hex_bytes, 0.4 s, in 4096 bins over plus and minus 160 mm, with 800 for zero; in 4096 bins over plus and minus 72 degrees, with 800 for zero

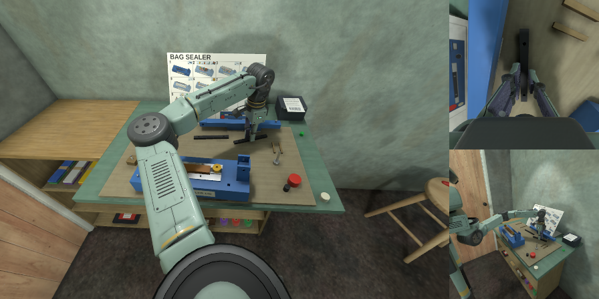R 110 483 536, 0 100 0, 29 0 -96, 14. Base. Camera 519, 0 73 69, 100 0 0

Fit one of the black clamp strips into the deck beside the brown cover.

5B68E765080280186DEB7800800800
